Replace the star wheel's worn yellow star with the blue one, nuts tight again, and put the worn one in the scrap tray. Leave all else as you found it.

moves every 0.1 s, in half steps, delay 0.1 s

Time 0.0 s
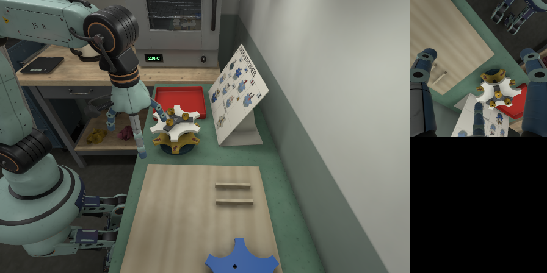C544 R458596349501600500469500595142t500418647i571541647m429541647e372539366

hold
R500496500
R500486500e498488499
R500474500e499472497
R500464500e499460497
R500454500e499458497
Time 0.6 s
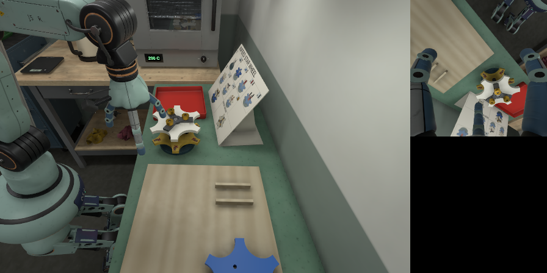C544 R458592349501600500469500595142t500418647i571541647m429541647e372536366

R500444500e501458498
R500450500e501460498
R502458501e501460498
R502458501e500458500
R502456501e498456499
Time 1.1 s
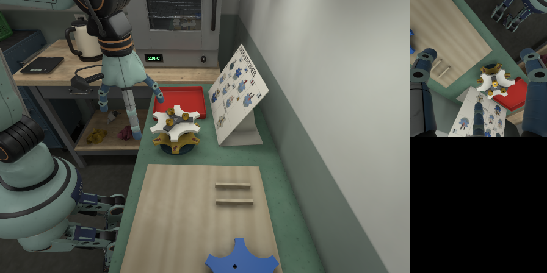C544 R458579349501600501469500595142t500418647i571541647m429541647e372525365

R500454500e498456499
R501456498e498456499
R501458498501500498500e498454499
R502456501e498452499
R502458501e498452499
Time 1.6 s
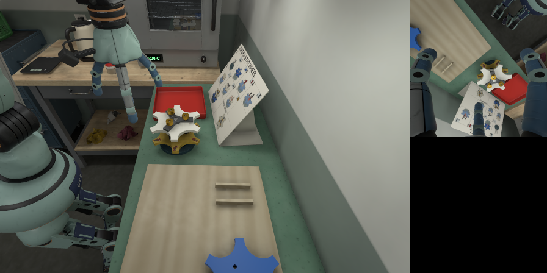C544 R458567349502600501469500595142t500418647i571541647m429541647e372513365

R500458500e499452497
R500462500e498452499
R500470500e499452497
R500480500499500502500e499456497
R500494500e501476498
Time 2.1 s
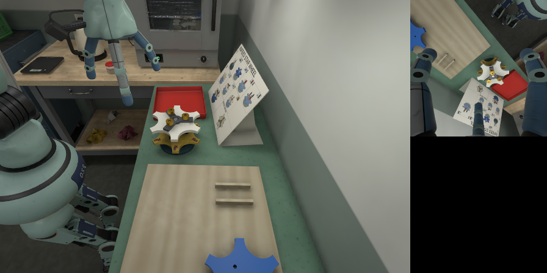C544 R458556349502600501469500595142t500418647i571541647m429541647e372500365

hold
hold
hold
hold
hold
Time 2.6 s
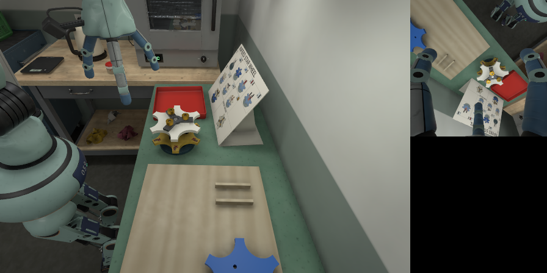C544 R457556349501600501469500595142t500418647i571541647m429541647e372497364

R502500501 B500498496
B500492487
B499484476
B498477466
B497472458
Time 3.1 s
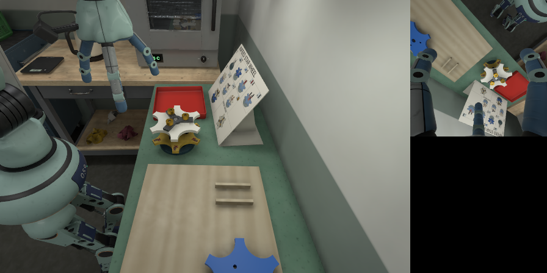C544 R458556341501600500474500596142t500418647i571541647m429541647e372497361

B496469453
B496467450
B496467450
B496469453
B497474459
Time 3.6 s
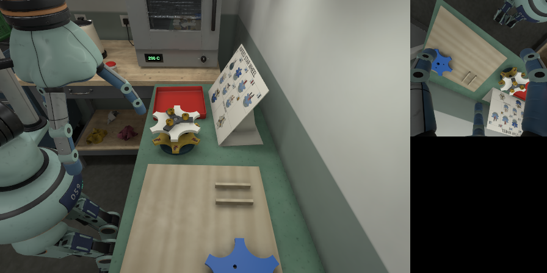C544 R455556306501600500491500600142t500418647i571541647m429541647e374497343

B498480468
B499486478
B499493489
hold
hold
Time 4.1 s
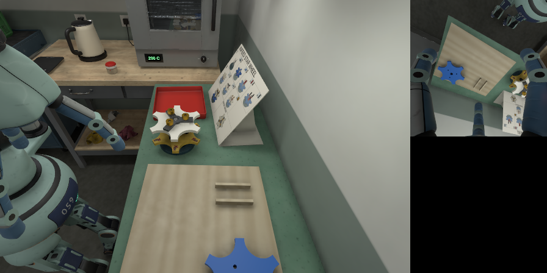C544 R451556290501600500500500600142t500418647i571541647m429541647e374497332

hold
hold
hold
hold
hold
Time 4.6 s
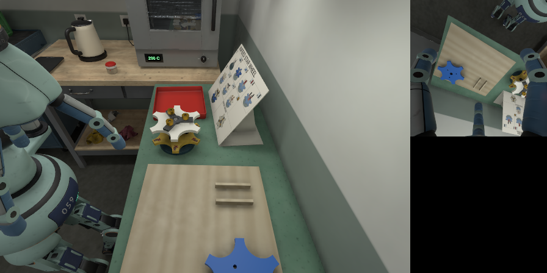C544 R451556290501600500500500600142t500418647i571541647m429541647e374497332

hold
E498512
E492538
E486568
E483588
E483586
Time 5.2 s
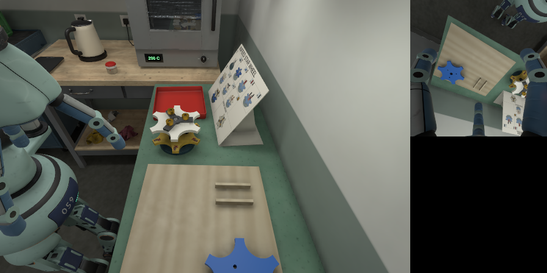C544 R451556290501600500500500600142t500418647i571541647m429541647e374497332

E488562
hold
hold
hold
hold
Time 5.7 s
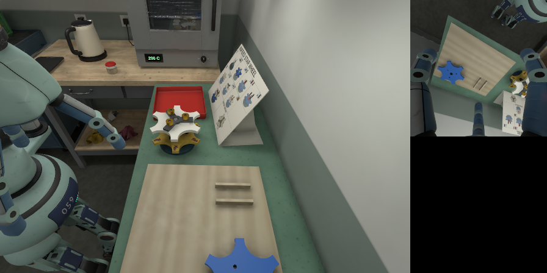C544 R451556290501600500500500600142t500418647i571541647m429541647e374497332

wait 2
R501504510500510500500t500502500i498499500m502499500
R503512525500522500500t500512500i490494500m510494500
R507520545500538500500i490494500m510494500
R509528563500556500500t500510499i491495499m509495499
R511536582500572500500t500507499i491495499m509495499
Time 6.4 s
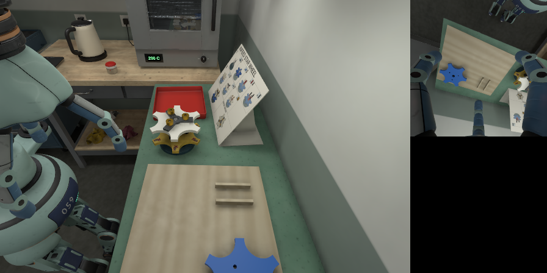C544 R452559296501600500516500599127t500428647i562536647m438536647e372497333

R514542592500584500500t500506500i490495500m510495500
R515544598500590498500t500505500i489494500m511494500
R515544598502588498500t500506500i489494500m511494500
R513544598502588498500t500507500i490494500m510494500
R515544598502590498500t500508500i490494500m510494500
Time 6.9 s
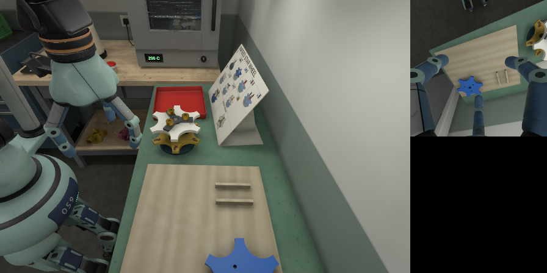C544 R455570320501600499580500560099t500438646i548528647m452528647e369497334

R515544600502590498500t500509500i490494500m510494500
R515546600502590498500t500509500i490494500m510494500
R515544598502588498500t500509500i490494500m510494500
R515544598502590498500t500512500i496497500m504497500
R515544598502588498500t500512500i496497500m504497500
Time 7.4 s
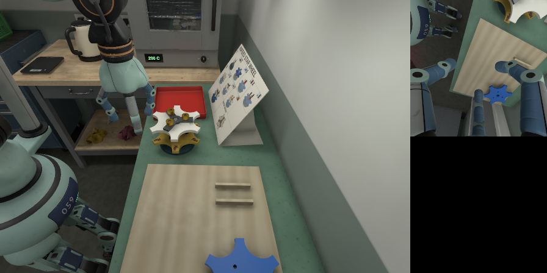C544 R459582347501600499598499481067t500451646i533519647m467519647e375498335

R517544601502588498500t500512500i497498500m503498500
R517544601502590498500t500502500i495497499m505497499
R515546598502590498500t500510497i483491494m517491494
R515546598502588498500t500504499i495498499m505498499
R517546601502590498500t500514496i487493495m513493495
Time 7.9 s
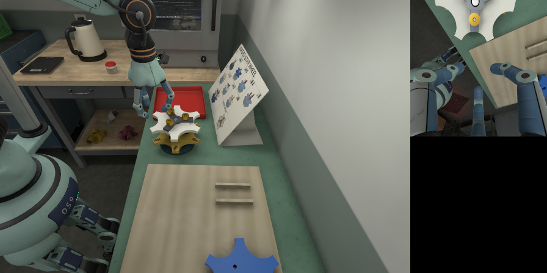C544 R463594374500600499552499415044t500465646i525514645m475514645e388501342

R517544599502590498500t500499502i508505503m492505503
R515544598502588498500
R514540590502580498500
R512534574502568498500
R508524551502548498500
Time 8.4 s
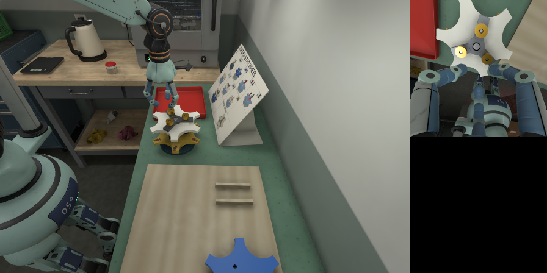C544 R467606400500600499474499403045t500469647i526515646m474515646e401508356

R505514531502528498500
R502506514502514500500
R502502504
R502500500500500500500
hold
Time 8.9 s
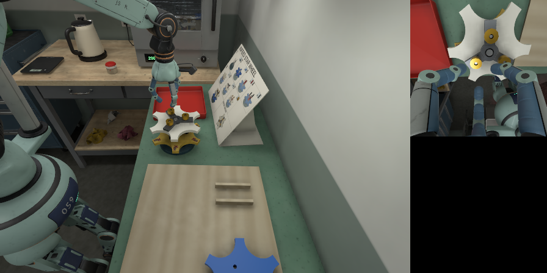C544 R468610408500600500450500413047t500468647i527516646m473516646e405511360

R500504500
R500522504
R503540508500498500500
R503546508
R501542506
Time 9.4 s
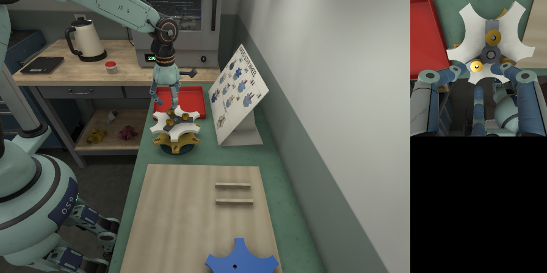C544 R469614409500600500451500413047t500468647i527516646m473516646e407513362

R500534504
R500530502t500506500i495497500m505497500
R500518500t500513500i490494500m510494500
Rt500513500i490494500m510494500
Rt500505500
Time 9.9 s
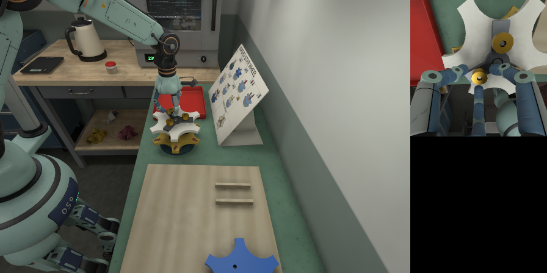C544 R469623410500600500452500413037t500474647i523514647m477514647e410515364

R500500500t500506498i492495497m508495497
Rt500514493i483490491m516490491
Rt500521489i475486484m524486484
Rt500521489i475485483m524486484
R500498500500492500500
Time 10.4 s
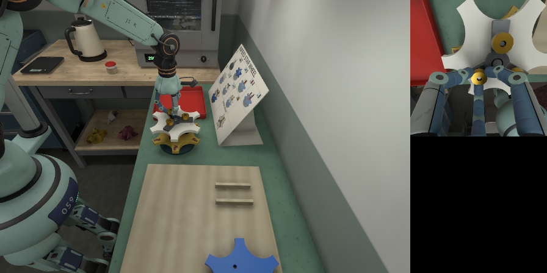C544 R469623410500600500452500413021t500482646i517510646m484510646e410515364

R500498500500454500500t500519490
R500498500500412500500
R500498500502392500500t500517491i480485486m521489487
R500498500502388502500t500518490i479484485m523488486
R502498500500390500500t500519490i477483485m525488485
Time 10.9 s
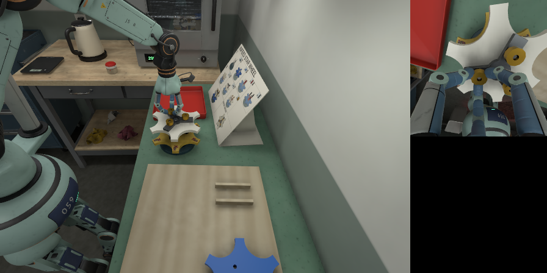C544 R469623410500600500504500400021t500483646i516511646m483509645e409515364

R502498500500390500500
R502498500500388500500i478483485
R502498500500386502500
R502498500500388500500
R502498500500390500500
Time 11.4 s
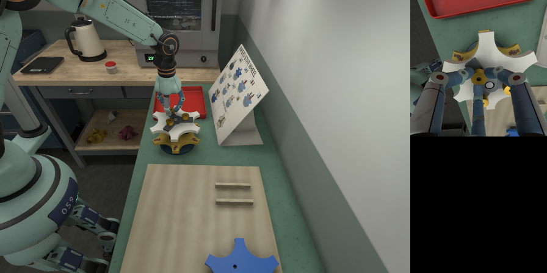C544 R469623410500600500588500453021t500482646i516511646m483509646e410515364

R502498502500388500500
R504498502500390502500
R502498502500390502500
R502498502500386500500
R502498502502388500500
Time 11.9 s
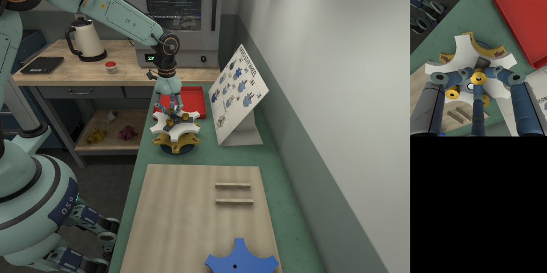C544 R469623410500600500585500552020t500482646i516510646m484508645e410515364

R502498502500390502500
R502498502500390500500i478483484m524490485
R500498502500388500500
R500498502500388500500
R500498502500388502500
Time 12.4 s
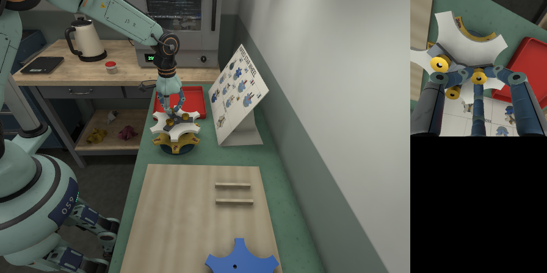C544 R469623410500600500499500600020t500482646i517509646m485509645e409515364

R500498502500388502500
R500498502500390500500t500521489m522488486
R500498502502388500500
R500498500502390502500t500516492i481488489m517491491
R500498500500392500500t500505498i493496497m506497497
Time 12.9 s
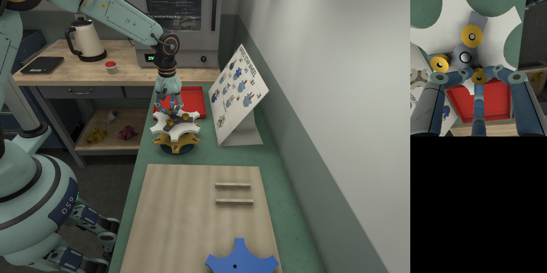C544 R469623410500600500413500549020t500482646i518509646m485509645e410515364

R500498500500404500500t500499500i501500500m499501500
R500498500500440500500t500497500i503501500m498501500
Rt500495500i504501500m497502500
Rt500492500i506503500m493504500
hold
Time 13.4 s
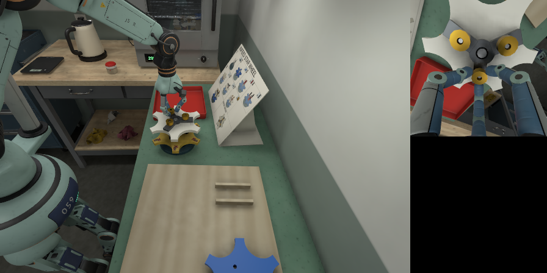C544 R469622410500600500401500484027t500479646i521511646m482511646e409515364

Ri502502500m495502501
R500500500500508500500i500501500
R500500500500550500500
R500500500500594500500
R500500500500614500500
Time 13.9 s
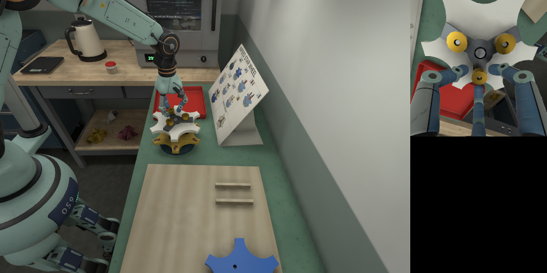C544 R469622410500600500400500500040t500472646i524514647m476514647e409515364

R500500500500620500500
R500500500500620500500
R500500500500620500500
R500500500498620498500
R500500500498620498500
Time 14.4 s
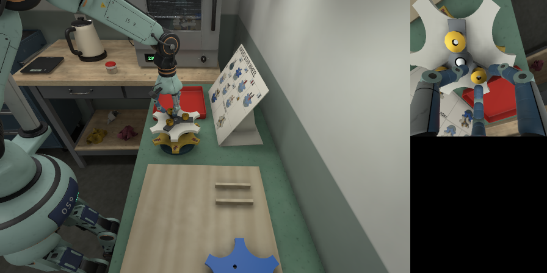C544 R469622410500600500454500589040t500472646i524514647m476514647e409515364

R500500500500618500500
R500500500500618500500
R500500500500620500500
R500500500500620498500
R500500500500622498500
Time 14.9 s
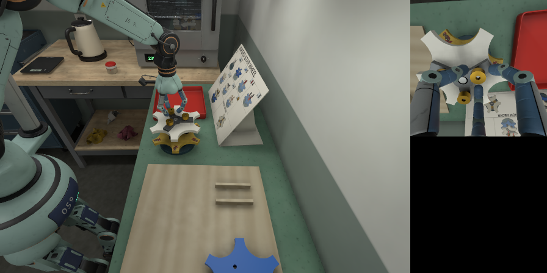C544 R469622410500600500559500580040t500472646i524514647m476514647e410515364

R500500500500622500500
R500500500500618500500
R500500500500620498500
R500500500500618498500
R500500500500618500500
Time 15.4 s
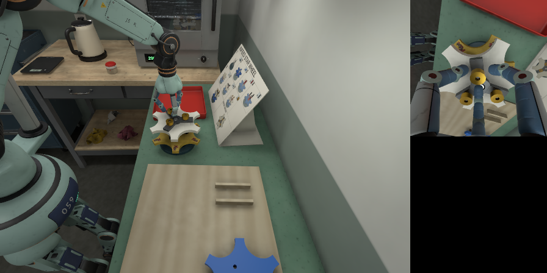C544 R469622410500600500598500481040t500472646i524514647m476514647e409515364

R500500500500622500500
R500500500500620498500
R500500500500620498500
R498500500500620500500
R500500500500620500500
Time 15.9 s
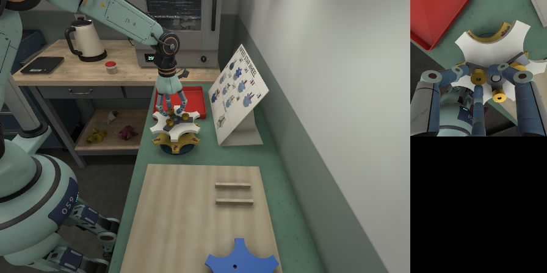C544 R469622410500600500526500403040t500472646i524514647m476514647e409515364

R500500500498612498500t500506500i495497500m506497500
R500500500498570498500t500512500i490494500m511494500
R500500500500526500500t500502499i497499499m503498499
R500500500t500507497i490495496m510494496
R500500500500500500500t500510495i485492492m515491491
